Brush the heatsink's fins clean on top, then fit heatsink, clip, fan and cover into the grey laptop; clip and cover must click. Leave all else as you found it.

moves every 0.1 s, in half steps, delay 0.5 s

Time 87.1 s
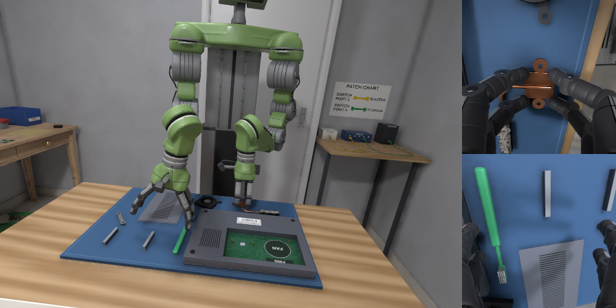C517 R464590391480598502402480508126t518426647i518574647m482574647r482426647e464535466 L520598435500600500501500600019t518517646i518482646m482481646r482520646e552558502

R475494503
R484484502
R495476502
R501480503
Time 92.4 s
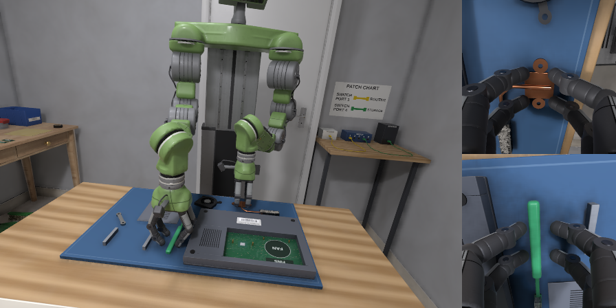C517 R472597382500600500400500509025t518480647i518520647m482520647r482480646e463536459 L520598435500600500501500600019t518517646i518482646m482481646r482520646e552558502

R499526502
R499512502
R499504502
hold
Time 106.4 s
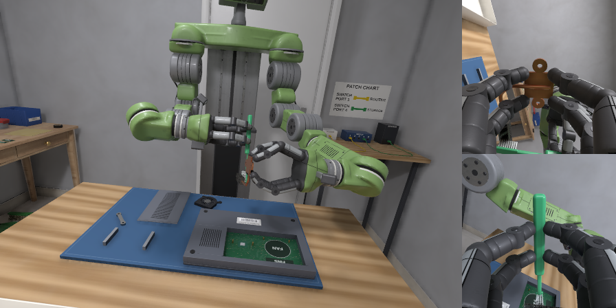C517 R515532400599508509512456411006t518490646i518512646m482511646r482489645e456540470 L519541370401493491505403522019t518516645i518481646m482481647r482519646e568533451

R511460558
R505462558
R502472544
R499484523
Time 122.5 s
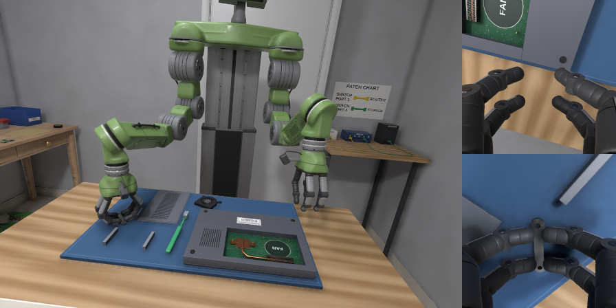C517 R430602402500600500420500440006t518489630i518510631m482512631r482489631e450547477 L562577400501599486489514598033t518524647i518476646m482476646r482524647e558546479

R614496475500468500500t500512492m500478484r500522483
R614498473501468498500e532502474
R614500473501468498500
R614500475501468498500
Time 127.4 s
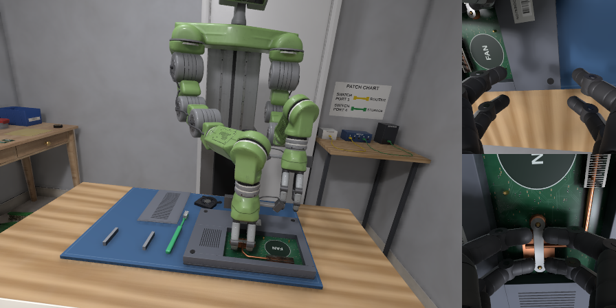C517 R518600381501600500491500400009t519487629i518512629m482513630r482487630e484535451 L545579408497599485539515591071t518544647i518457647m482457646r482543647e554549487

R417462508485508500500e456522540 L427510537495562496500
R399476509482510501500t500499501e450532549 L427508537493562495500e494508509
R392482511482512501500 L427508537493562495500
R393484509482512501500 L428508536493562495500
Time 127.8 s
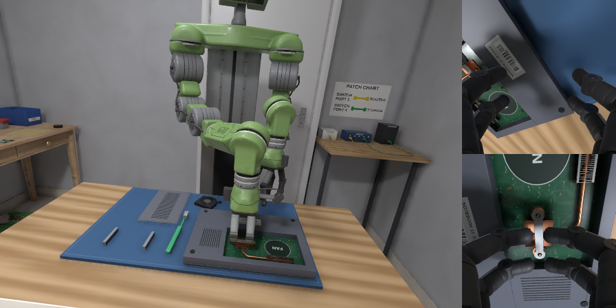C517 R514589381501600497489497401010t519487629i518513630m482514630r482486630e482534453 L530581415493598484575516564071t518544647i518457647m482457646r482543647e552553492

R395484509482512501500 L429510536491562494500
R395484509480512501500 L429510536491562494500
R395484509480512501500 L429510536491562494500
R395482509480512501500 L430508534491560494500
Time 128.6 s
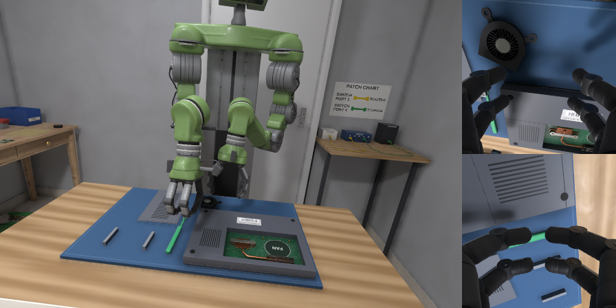C517 R474581383499596472475473407012t519486630i518514630m482514630r482486630e463545473 L502585428488598482598510485071t518544647i518457647m482457646r482543647e547558497

R461494506493504501500
R483496504497502501500
hold
R502498501
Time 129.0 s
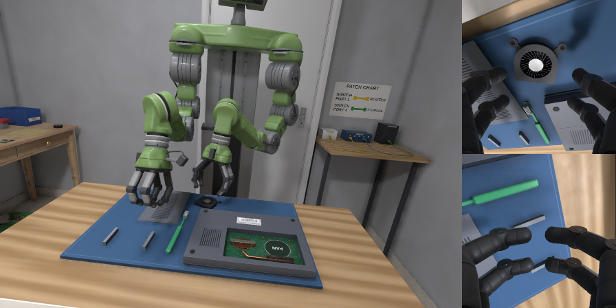C517 R454578384498592460468461413012t519486630i518514630m482514630r482486630e457549481 L491587433485597482589506455071t518544647i518457647m482457646r482543647e545560497

R502498501 L501498503
hold
L500504500504502495500
L499510497510502491500
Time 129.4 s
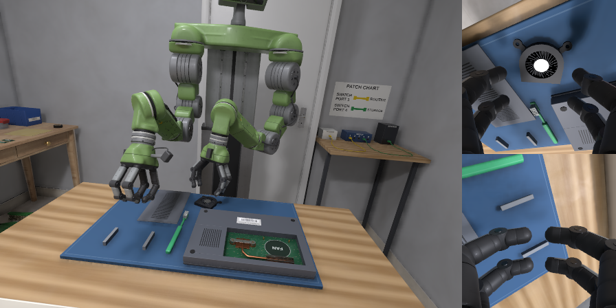C517 R448577384497590457466459415012t519486630i518514630m482514630r482486630e456550482 L490587433485597482589505454071t518544647i518457647m482457646r482543647e545560497

L495518491519500484500
L494526489525500480500
L495536491520500482500e469472464
L499542497511500489500e483492483
L502536501504500495500
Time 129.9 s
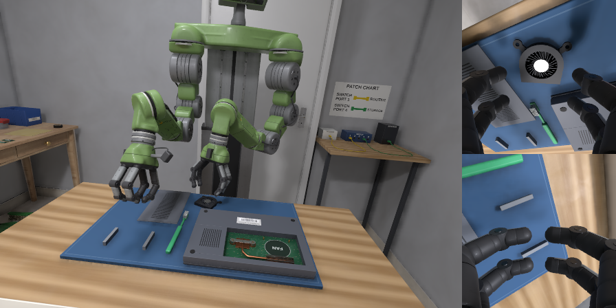C517 R448577384497590457466459415012t519486630i518514630m482514630r482486630e456550482 L490588433487598484589504454071t518544647i518457647m482457646r482543647e543559495

L503524503
L501508503
hold
hold
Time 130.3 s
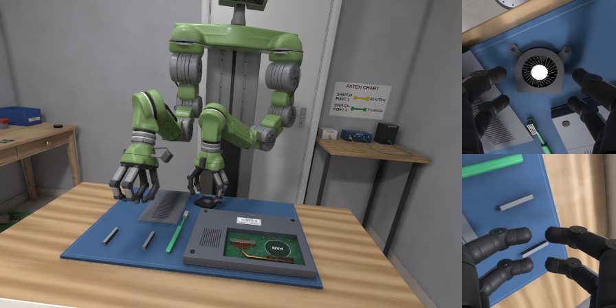C517 R448577384497590457466459415012t519486630i518514630m482514630r482486630e456550482 L489594431499600499589500454071t518544647i518457647m482457646r482543647e538554488

Lt500498500i500503500m500503500r500497500
Lt500495500i500505500m500505500r500495500
Li500505500m500505500
Lt500495500i500505500m500505500r500495500
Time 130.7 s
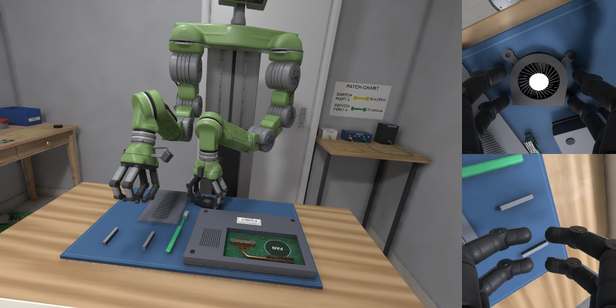C517 R448577384497590457466459415012t519486630i518514630m482514630r482486630e456550482 L490598432500600500589500454071t518544647i518457647m482457646r482543647e538555488

Lt500495500i500505500m500505500r500495500
Lt500495500i500501500m500501500r500500499
Lt500491498i500513498m500514498r500487498
Lt500482495i500528493m500528493r500472493
Lt500474492i500539487m500540487r500461488
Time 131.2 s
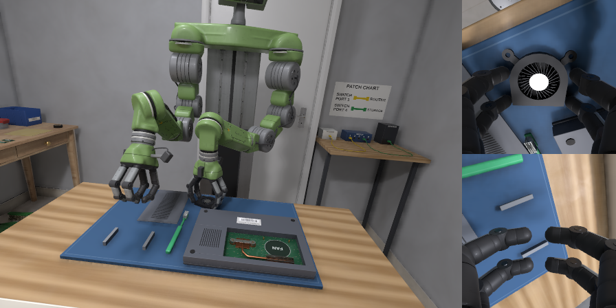C517 R448577384497590457466459415012t519486630i518514630m482514630r482486630e456550482 L490598432500600500589500454061t518538647i518462647m482461647r482539647e538555489

Lm500538488
Li500537488r500463488
hold
hold
L502486501
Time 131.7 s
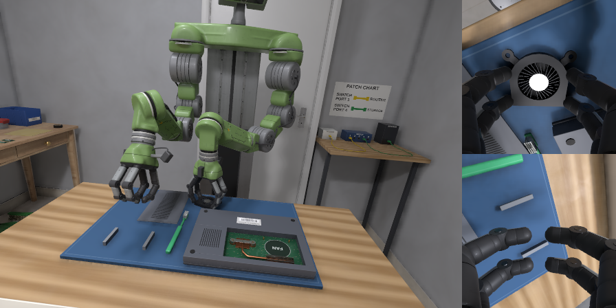C517 R448577384497590457466459415012t519486630i518514630m482514630r482486630e456550482 L490598432500600500589500454056t519536646i518463646m482463646r482537646e538555489

L503468499
L514450486500496500500
L528444473500494500500
L551460449500490500500
L567484430500486500500t500479495m500536488r500467490
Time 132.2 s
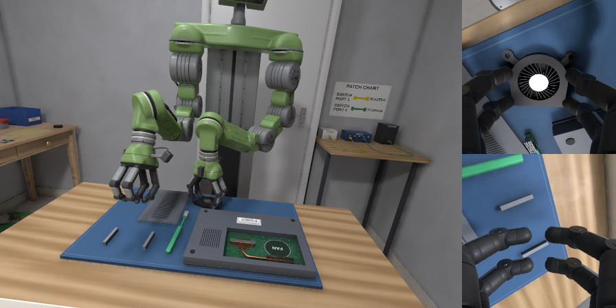C517 R448577384497590457466459415012t519486630i518514630m482514630r482486630e456550482 L490598432500600500589500454056t519535646i518464646m482463646r482537646e538555488

L578498419500482500500
L578498417500482500500
L578498417498482499500
L578498417498482499500
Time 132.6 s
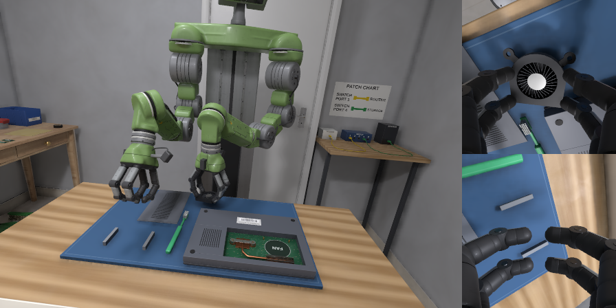C517 R448577384497590457466459415012t519486630i518514630m482514630r482486630e456550482 L493589427500600500590500457051t519532645i518465646m482465646r482533645e538549485

L578498419498482499500
L576498418498482499500
L576498418498482499500
Re501502498 L576498418498484499500e522468440
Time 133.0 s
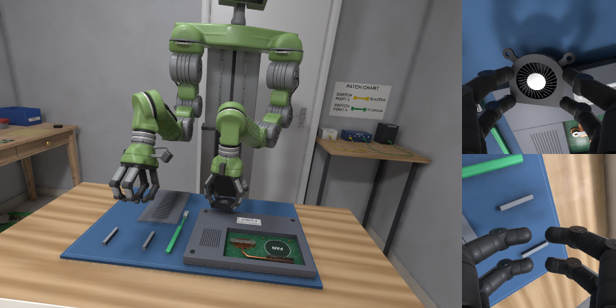C517 R448577384497590457466459415012t519486630i518514630m482514630r482486630e456550482 L509588411499600501595501468051t519532646i518465646m482465646r482533645e541548476

L574498422498484499500
L566500432498486499500
L543512457496490499500
L519522480
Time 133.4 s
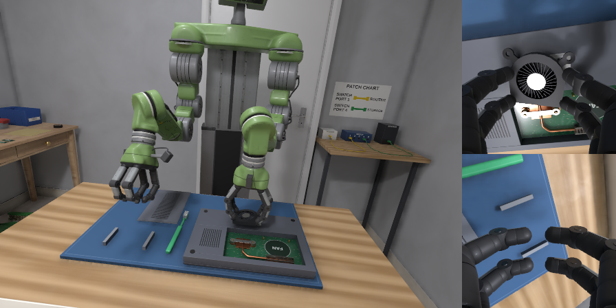C517 R448577384497590457466459415012t519486630i518514630m482514630r482486630e456550483 L527588391500600501598501482051t519532646i518465646m482465646r482533645e545545463

L503518497
L499504502498500499500
hold
L499498502
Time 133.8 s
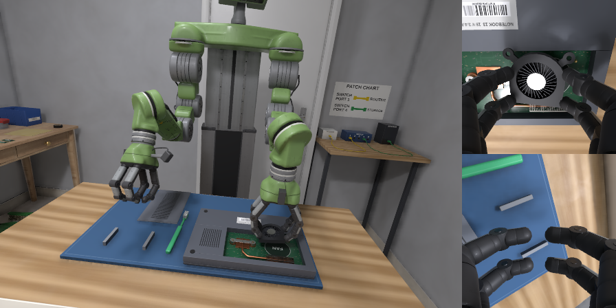C517 R448577384497590457466459415012t519486630i518514630m482514630r482486630e456550482 L540589377500600501600501492051t519532646i518465646m482465646r482533645e549539453

Lm501537487r501468491
L502498501500500504500
L503500503501498509500
L505500504500498511500
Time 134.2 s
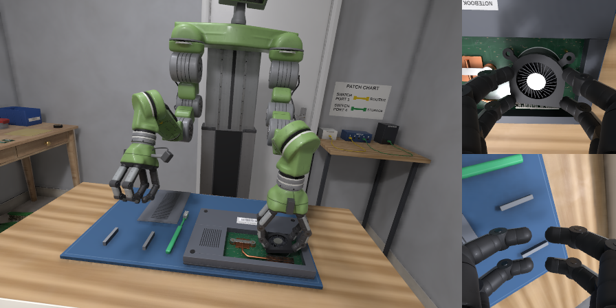C517 R448577384497590457466459415012t519486630i518514630m482514630r482486630e456550483 L541591377500600500600500492051t519532646i518465646m482465646r482533645e550540453

L505500504499498513500
L505498504499498513500
L505500504502500512500
L503504503
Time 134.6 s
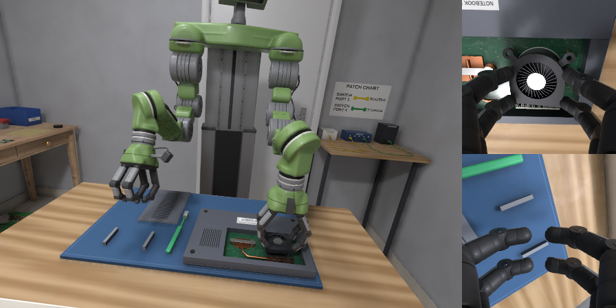C517 R448577384497590457466459415012t519486630i518514630m482514630r482486630e456550482 L541592377496600501600504493051t519532646i518465646m482465646r482533646e550540453

L501508503
L501512503
L501514503
L501512503
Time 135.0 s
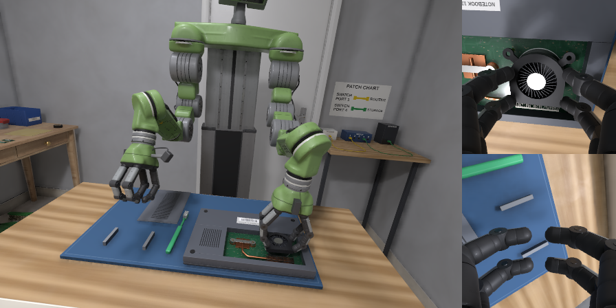C517 R448577384497590457466459415012t519486630i518514630m482514630r482486630e456550482 L541592377489599501599511494051t519532646i518465646m482465646r482533646e553540453

L499510502
hold
hold
hold
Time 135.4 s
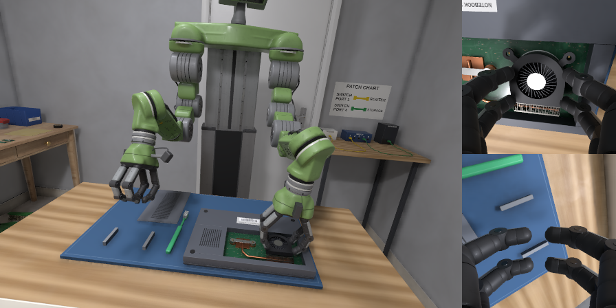C517 R448577384497590457466459415012t519486630i518514630m482514630r482486630e456550482 L541595377488599501599512493051t519532646i518465646m482465646r482533646e553541453

Lt499490498i501519496m501520496r501483497
L501500503t500501500i500500499m500501500r500499500
Li500499500m500499500r500501500
Lt500501500i500498500m500498500r500502500
Lt500501500
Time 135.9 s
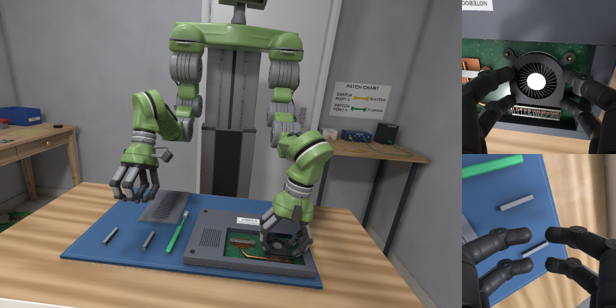C517 R448577384497590457466459415012t519486630i518514630m482514630r482486630e456550482 L541595377488599501599512493051t519532646i518465646m482465646r482533646e553542453

Lt500501500
Li500499500m500499500r500502500
hold
Lm500498500r500502500
hold
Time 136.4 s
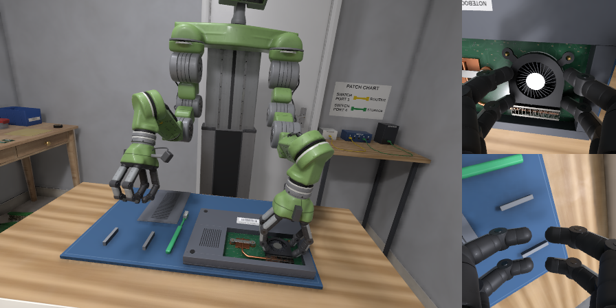C517 R448577384497590457466459415012t519486630i518514630m482514630r482486630e456550482 L541596377488599501599512493055t519534646i518464646m482463646r482534646e553542453

Lr500503500
hold
L501492503
L501478503m500501500
L501466503
L499460502t500501500
L501468503t500502500m500501500r500500501
hold
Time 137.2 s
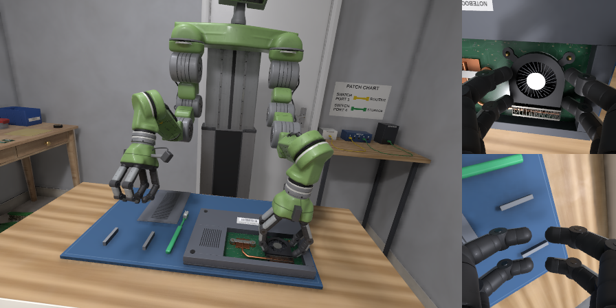C517 R448577384497590457466459415012t519486630i518514630m482514630r482486630e456550482 L541595377488599501599512493056t519535646i518463646m482462646r482536646e553542453

hold
Lt500501501
hold
R494498504 L493498506t500506500i500494500m500495500r500506500
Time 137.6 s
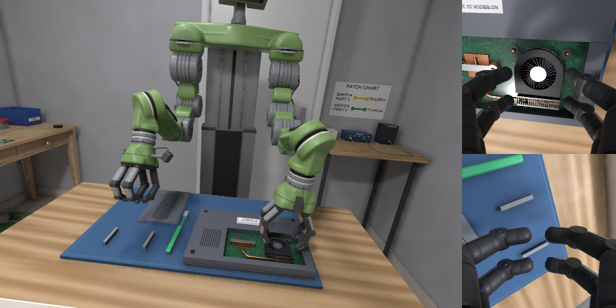C517 R448577384497590457466459415012t519486630i518514630m482514630r482486630e456550482 L542588377488599501599512493057t519536646i518463646m482462646r482537646e553539453

R484498507500502500500 L482496512497498501500t499511500i500489500m500489500r500511500
R463498511499506502500 L464496526494498504500t499516500i500484500m500484500r500516500
R439498518501510503500 L442494543493500506500t500517500i500482500m500482500r500518500
R419498524500512504500 L424492556493500508500t500516500i500483500m500483500r500517500
R408498525502512505500 L413492562491498507500i500489500
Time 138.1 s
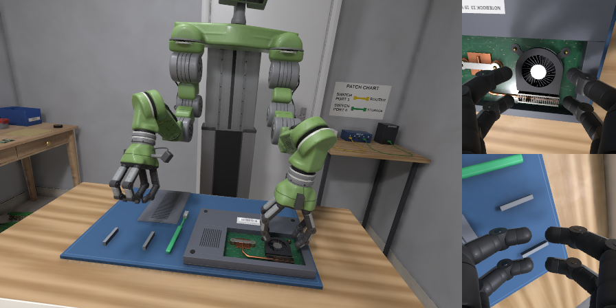C517 R447577384497590457466459415012t519486630i518514630m482514630r482486630e456550483 L541588378488599501599512494064t519540646i518460646m482460646r482540647e553538453

R402498525502512505500 L408494562491498507500
R402498525501514507500 L408494562490500509500e478528554
R406498525501514507500 L411492561492500510500e481526553
R413498523501512507500 L410494563492500510500e482524551
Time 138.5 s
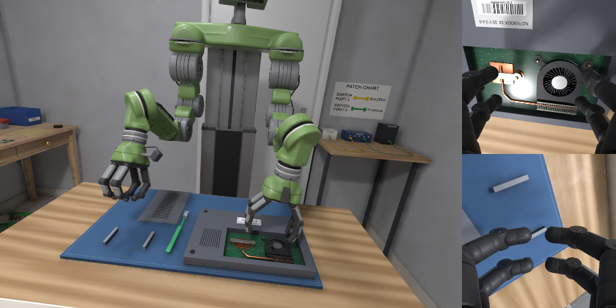C517 R434577388492590458461458418012t519486630i518514630m482514630r482486630e454550484 L528587386484599495599516494105t518561647i518439647m482440647r482561647e550543462

R430496519500510504500 L410492563492498510500e485518548
R453500516500508504500e491500496 L410494563490498509500e486520546
R475498509e497494501 L410492563490500509500
R491498505499502502500e497498501 L410492563492500510500e493506523
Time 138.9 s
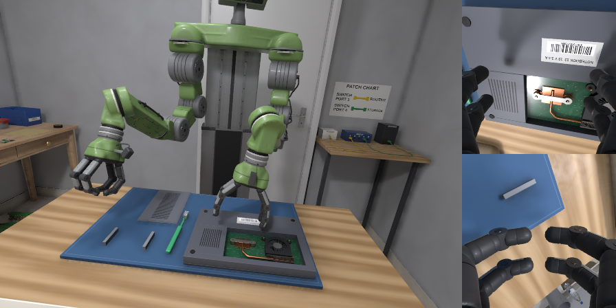C517 R413577393485591460456458421012t519486630i518514630m482514630r482486630e450551484 L508586398479597488598520493111t518564647i518437647m482437647r482564647e545549474

L411492561492500510500
L410492563489500511500
L413494562490500509500
L419494558492498510500
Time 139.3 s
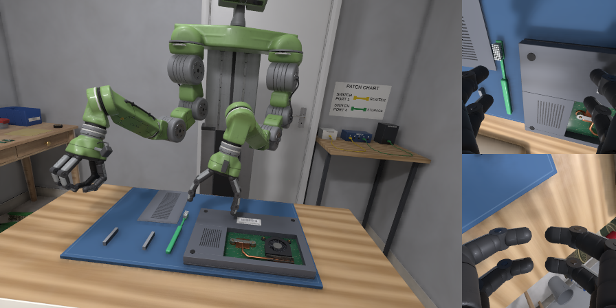C517 R404577395482590461453457423012t519486630i518514630m482514630r482486630e447550483 L491584409475595481597524493111t518564647i518437647m482437647r482564647e542552484

L433494549493498508500
L454496535495500507500
L475496520
hold
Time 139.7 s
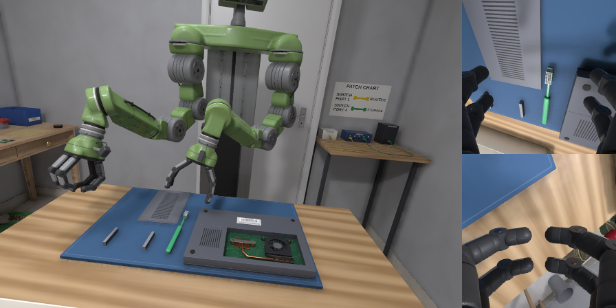C517 R404577395481590461453457423012t519486630i518514630m482514630r482486630e447550483 L470583423469591474595530491111t518564647i518437647m482436647r482564647e539554491

hold
hold
R501498503
hold
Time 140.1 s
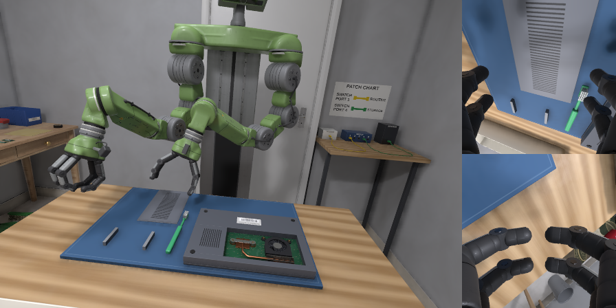C517 R404577395481590461453457423012t519486630i518514630m482514630r482486630e447550483 L461582429466589471594533491111t518564647i518437647m482436647r482564647e537555493

R503498503
L504500501
R504498501
hold
L501498503498500499500
hold
